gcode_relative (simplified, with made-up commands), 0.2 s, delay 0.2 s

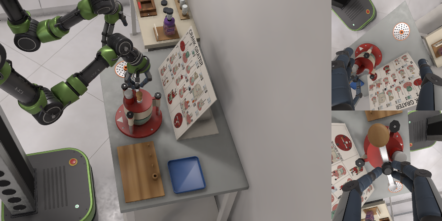R 527 4 244, -8 1 -100, -99 13 8, 17, tips 0 -17 146, 12 17 147, -12 16 147. L 474 211 335, 0 0 -100, 64 77 0, 126, tips 0 75 145, 12 -74 147, -12 -74 147. Base. Camera 407 -1062 1570, 13 56 -82, 98 -20 2

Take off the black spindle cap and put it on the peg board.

T1 G91 G1 X0.0 Y0.0 Z0.0 A0.0 B0.0 C0.0 S0.0
T1 M100 (thumb) 0.0 11.3 -5.8
T1 M100 (index) 0.0 -10.0 -3.9
T1 M100 (middle) 0.0 -9.1 -3.8
